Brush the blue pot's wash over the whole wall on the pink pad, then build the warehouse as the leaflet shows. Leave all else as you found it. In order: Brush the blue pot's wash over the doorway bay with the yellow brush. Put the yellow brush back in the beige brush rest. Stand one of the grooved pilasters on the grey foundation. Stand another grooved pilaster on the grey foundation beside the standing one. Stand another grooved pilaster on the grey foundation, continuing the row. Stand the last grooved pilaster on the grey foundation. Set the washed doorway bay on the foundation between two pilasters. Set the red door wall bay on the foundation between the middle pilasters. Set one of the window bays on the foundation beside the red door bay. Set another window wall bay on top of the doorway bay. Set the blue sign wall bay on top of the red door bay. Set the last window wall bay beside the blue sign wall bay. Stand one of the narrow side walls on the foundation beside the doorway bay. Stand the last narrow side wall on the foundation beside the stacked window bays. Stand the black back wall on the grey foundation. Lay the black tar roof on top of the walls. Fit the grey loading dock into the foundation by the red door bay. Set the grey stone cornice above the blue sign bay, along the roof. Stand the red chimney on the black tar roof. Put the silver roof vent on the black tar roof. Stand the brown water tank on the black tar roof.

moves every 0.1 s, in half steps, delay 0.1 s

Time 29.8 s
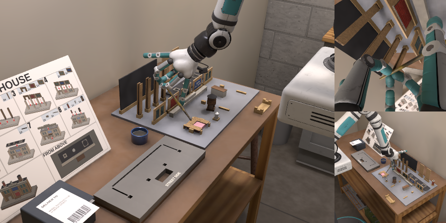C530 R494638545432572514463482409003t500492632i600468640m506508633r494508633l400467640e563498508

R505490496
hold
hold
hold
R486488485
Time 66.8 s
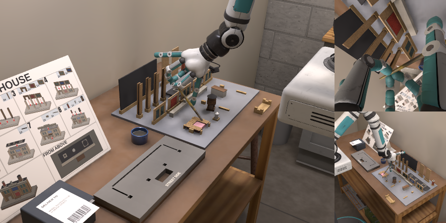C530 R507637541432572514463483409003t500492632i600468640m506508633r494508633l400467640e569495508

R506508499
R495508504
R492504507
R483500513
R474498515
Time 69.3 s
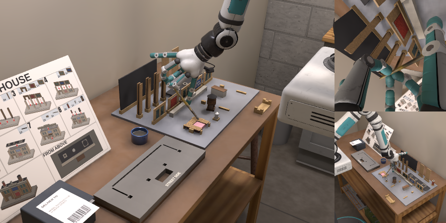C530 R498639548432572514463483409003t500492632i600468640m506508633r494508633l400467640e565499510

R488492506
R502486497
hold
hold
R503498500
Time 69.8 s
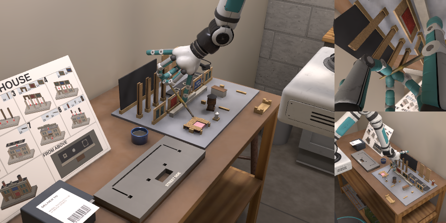C530 R497637548432572514463483409003t500492632i600468640m506508633r494508633l400467640e565498510

hold
R507498498
R525494489
R545492479
R557498473
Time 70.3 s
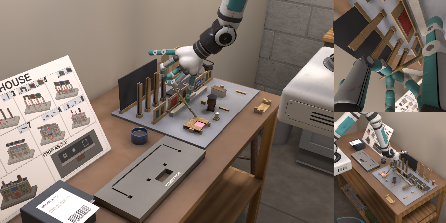C530 R502636546432572514463483409003t500492632i600468640m506508633r494508633l400467640e568496509

R553504475
R531506488
R506508499
R494508505
R491504506
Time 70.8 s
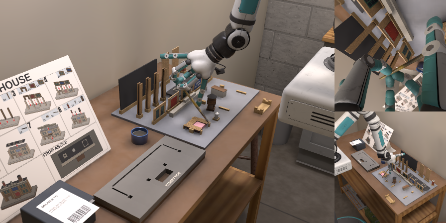C530 R508638544432572514463483409003t500492632i600468640m506508633r494508633l400467640e569496510

R485500511
R475498517
R470498518
R470500518
R471498519
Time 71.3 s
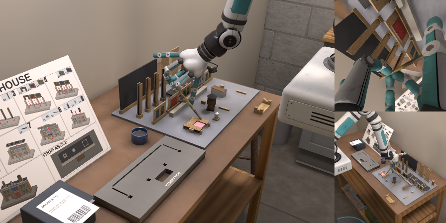C530 R501639548432572514463483409003t500492632i600468640m506508633r494508633l400467640e567498511

R473496517
R487492508
R506486495
R529486484
R548490475
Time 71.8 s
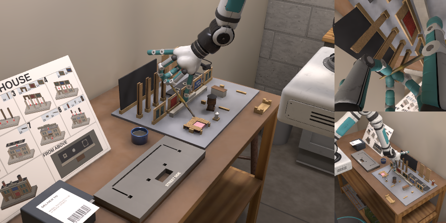C530 R500637549432572514463483409003t500492632i600468640m506508633r494508633l400467640e567497510

R556496474
R553504475
R529508487
R506508499
R495506506
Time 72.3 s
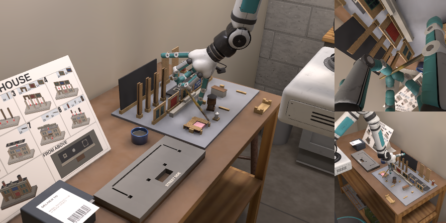C530 R509638544432572514463483409003t500492632i600468640m506508633r494508633l400467640e570496511

R492504507
R485500511
R474498515
R470498518
R470498518
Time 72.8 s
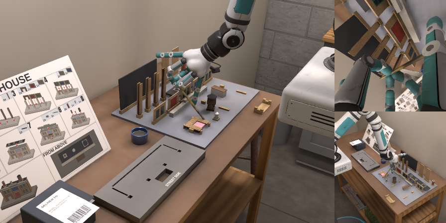C530 R503639548432572514463483409003t500492632i600468640m506508633r494508633l400467640e568498511

R471498519
R474496515
R487492508t500505496r504496496
R498486499
R500484500
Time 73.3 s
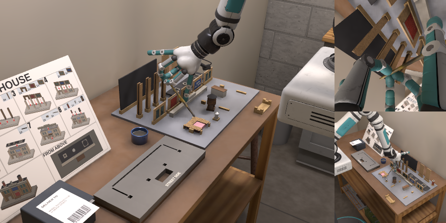C530 R498637551432572514463483409003t500492632i600468640m506508633r494508633l400467640e566498511

R494486505
hold
hold
hold
R525498479
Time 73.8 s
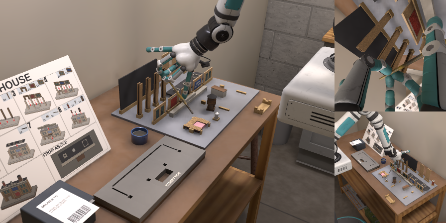C530 R497636552432572514463483409003t500492632i600468640m506508633r494508633l400467640e566498510

R550498459
R558500451
R555506456
R531510475
R505510496
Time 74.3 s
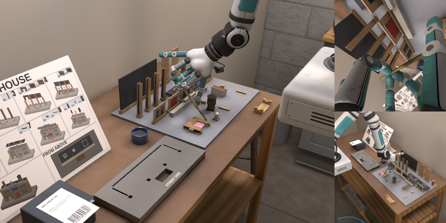C530 R509637542432572514463483409003t500492632i600468640m506508633r494508633l400467640e570495509

R494508505
R492504507
R488500509
R485498511
R482498511
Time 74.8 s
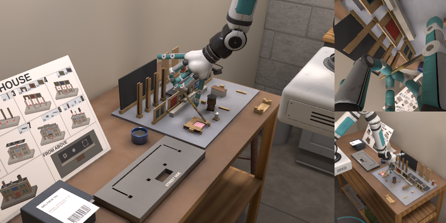C530 R505638544432572514463483409003t500492632i600468640m506508633r494508633l400467640e568497510

R482498511
R490500507
hold
hold
hold
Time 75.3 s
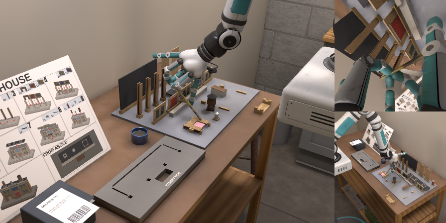C530 R503638546432572514463483409003t500492632i600468640m506508633r494508633l400467640e567497510

R500500500
R496500502
R495502504
R494502505
R492500507
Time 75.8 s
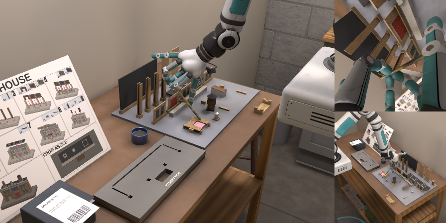C530 R501639547432572514463483409003t500492632i600468640m506508633r494508633l400467640e566498511

R492498507
R492498504
R492498504
R494498505
R494498505
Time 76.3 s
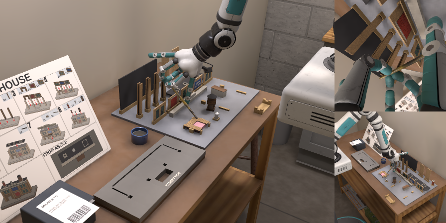C530 R499639548432572514463483409003t500492632i600468640m506508633r494508633l400467640e565499511

hold
hold
R503498500
hold
hold
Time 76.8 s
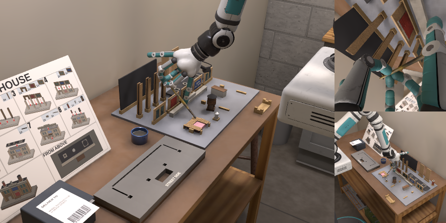C530 R498639549432572514463483409003t500492632i600468640m506508633r494508633l400467640e565499511

R507498498t500506496m495492493r504496497
R512498494
R516498492
R517500490
R517500490
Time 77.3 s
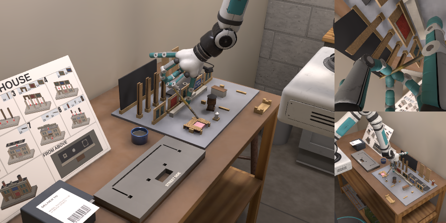C530 R501639547432572514463483409002t500492633i600468640m506508633r494508633l400467640e566499511

R517498490
R517498490
R518498489
R517498490
R514496491
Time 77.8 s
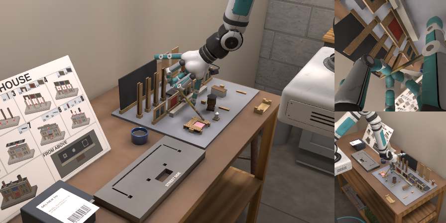C530 R504639545432572514463483409002t500492633i600468640m506508633r494508633l400467640e567498511

R510494493
R508488493
R505482494
R505480494
R504486495
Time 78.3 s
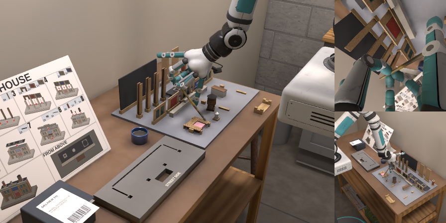C530 R506636543432572514463483409002t500492633i600468640m506508633r494508633l400467640e569494508

hold
hold
hold
hold
R483498510
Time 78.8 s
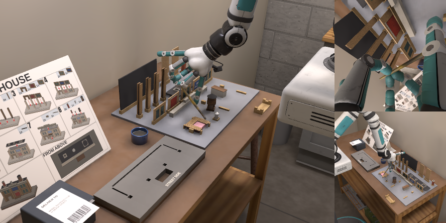C530 R506635543432572514463483409002t500492633i600468640m506508633r494508633l400467640e570494508

R466498520
R458506524
R460510520
R474510515
R488510509t500507495m494493493
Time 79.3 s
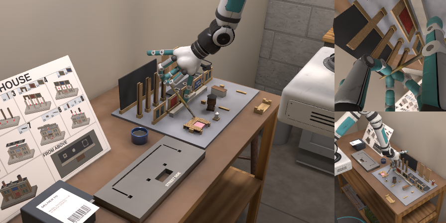C530 R496638548432572514463483409002t500492633i600468640m506508633r494508633l400467640e565498510

R499506504
R506502499
R513498492
R522498487
R526498485
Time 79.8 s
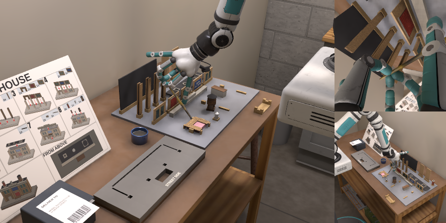C530 R498639547432572514463483409002t500492633i600468640m506508633r494508633l400467640e565499510

R526498485
R526500485
R529502484
R529500484m496495495r505495496
R523496485r505496496
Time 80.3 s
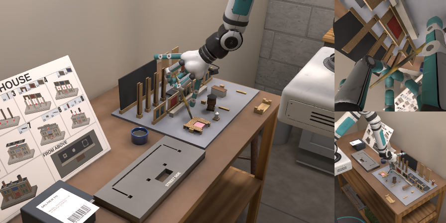C530 R505639543432572514463483409000t500495631i600468640m506506632r494506632l400467640e568497510

R519492487m495496496
R510492493
hold
hold
R499498502502500501500t500503498i498501501m496497497r504497497l502501501
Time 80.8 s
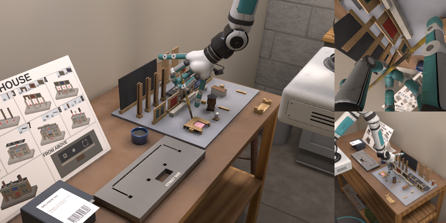C530 R507638542432572514463483409000t500495631i600468640m506506632r494505632l400467640e569495509

R496498502504502501500t500499500i499500501m498499499r502500499l501500501
R493498502506502502500i502499499l498499499
R490496503509502502500
R489496505510502503500t500501500i505499496r502499499l495499496
R488496506510502503500i505499496l495499496
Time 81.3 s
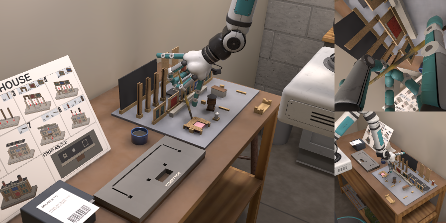C530 R505637543431570520462488408000t500493631i600467640m506506633r493506632l400467640e567496508

R486498505512504504500m498499499
R486496505511504505500i506498496l494498496
R489498505509502504500
R491496506509502502500
R492498504507502500500
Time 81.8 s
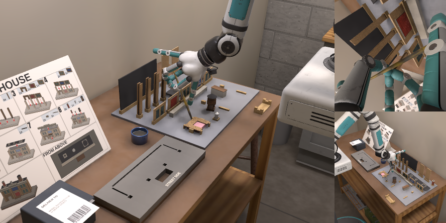C530 R501637545430566528460496409000t500494632i605466636m506506633r493506632l395466636e563498507

R494496501506502502500i499500500l501500500
R499498502
Ri498500501l502500501
Ri497501502l503501502
hold
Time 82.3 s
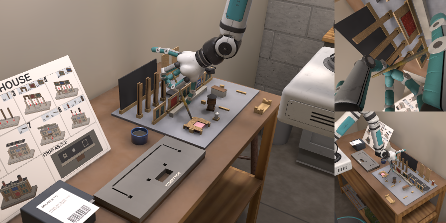C530 R500637545430564530459498409000t500494632i603466637m506506633r493506632l397466637e562498507

Rt500504502
Rt500503502r503499499
Rt500503502
Rt500503502
Rt500503502
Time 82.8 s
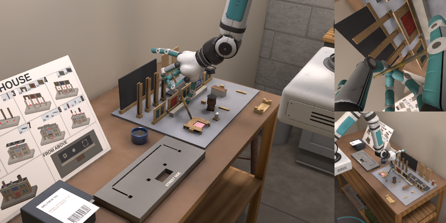C530 R500637545430564530459498409000t500496635i602467638m507507634r493507634l398467638e562498507

Rm497498497
Rt500504501
Rt500504500
Rt500505499
Rt500506497
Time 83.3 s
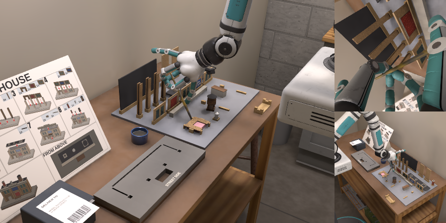C530 R500637545430564530459498409000t500498638i602467638m507509635r493509635l398467638e562498507

Rt500507496
hold
hold
Rm498497500r502498500
hold
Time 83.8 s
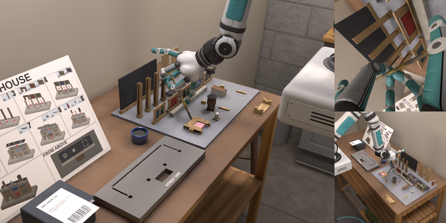C530 R500637545430564530459498409000t500500638i602467638m507510635r493510636l398467638e562498507

Rm498497500
Rm498497500r501497500
Rt500505496
Rm498497500r502497500
Rt500506496m499498500r502498500
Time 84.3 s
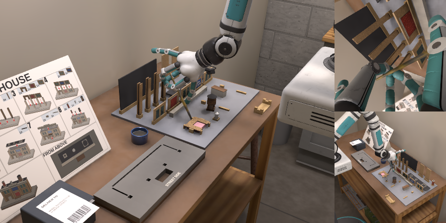C530 R500637545430564530459498409001t500500638i602467638m507510638r493510638l398467638e562498507

Rm499498500
Rt500506496m499499501r501499501
hold
Rt500505496m499499501
Rt500505497m500499501r500499501
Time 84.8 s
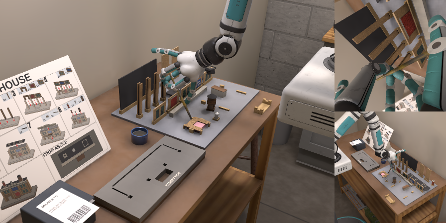C530 R500637545430564530459498409001t500500639i602467638m507511640r493510640l398467638e562498507

Rt500504498
Rt500503499m500500501r500500501
Rt500502500m500500501r500500501
Rt500501500m500500501r500500501
Rt500501500m500500501r500500501
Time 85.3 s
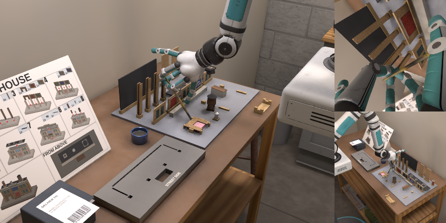C530 R500637545430564530459498409003t500500641i602467638m508512642r492511642l398467638e562498507

Rm501500501r500500501
Rm501501501r499500501
Rm501501501r499501501
Rm501501501r499501501
Rr499501501
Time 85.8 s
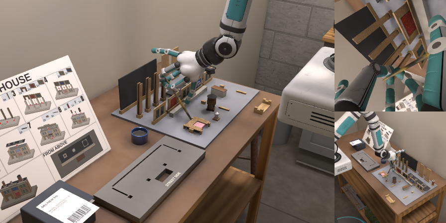C530 R500637545430564530459498409004t500500641i602467638m509513644r491512643l398467638e562498507

Rm500501501
Rm500501501r500501501
Rr500501501
Rm501501501
Rr499501501
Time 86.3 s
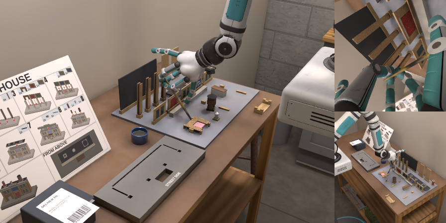C530 R500637545430564530459498409006t500500641i602467638m510514645r491514645l398467638e562498507

Rm501501501
Rr499501501
Rm503503501r497504501
Rm503503501
hold
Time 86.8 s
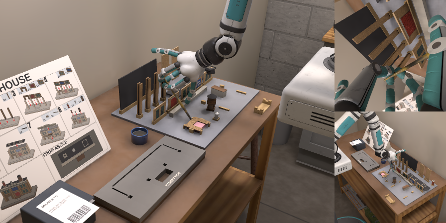C530 R500637545430564530459498409011t500500641i602467638m512516646r488517646l398467638e562498507

hold
hold
Rm500501500
hold
hold
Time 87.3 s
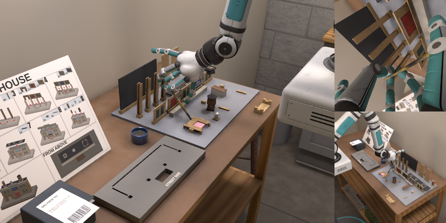C530 R500637545430564530459498409014t500500641i602467638m513518647r487518646l398467638e562498507

hold
hold
hold
Rt500510492
hold
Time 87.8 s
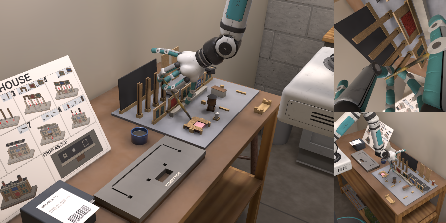C530 R500637545430564530459498409015t500502640i602467638m513518647r487518646l398467638e562498507

Rt500508494
hold
hold
hold
hold
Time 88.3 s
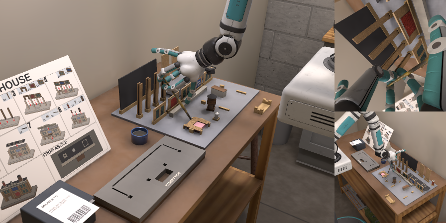C530 R500637545430564530459498409020t500510634i602467638m513518647r487518646l398467638e562498507

Rt500500499
hold
hold
hold
hold
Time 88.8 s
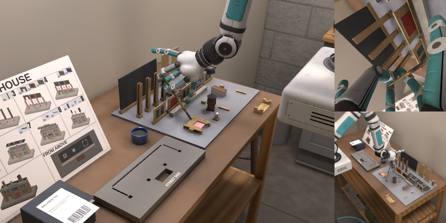C530 R500637545430564530459498409020t500510633i602467638m513518647r487518646l398467638e562498507

R504500498503498502500
R507504498505496504500
R508506499506496505500
R506504499506496505500
hold
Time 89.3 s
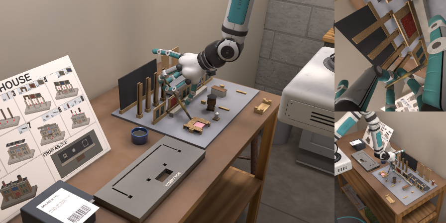C530 R501638545427561531461501408020t500510633i602467638m513518647r487518646l398467638e562500509

hold
R503498500
hold
Rm502502500r498503500
hold
